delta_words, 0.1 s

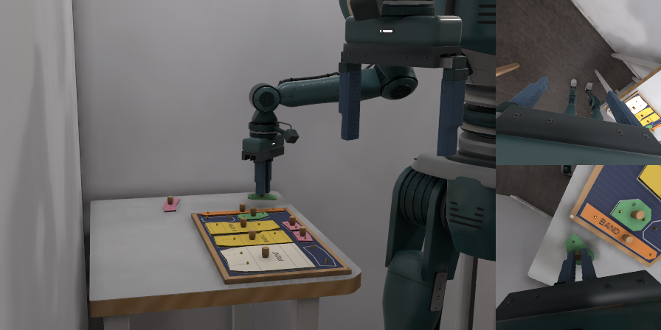R 36 377 1496, -1 100 0, -54 -1 -84, 12. L 154 117 688, 0 100 0, -67 0 74, 110. Base. Camera 423, 0 21 98, 100 0 0

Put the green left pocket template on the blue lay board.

R left 8 up 17 near 10 cw 13 close 12 B500500500
